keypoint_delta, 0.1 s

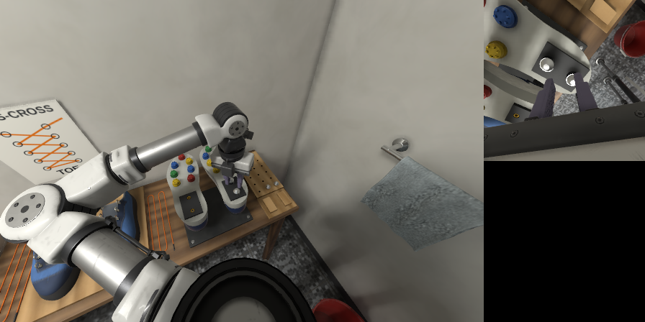R -26 439 334, 0 100 0, 95 0 -32, 30. Base. Camera 640, 0 72 70, 100 0 0

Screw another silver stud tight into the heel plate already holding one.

R489502525497500487502500513 B500500500
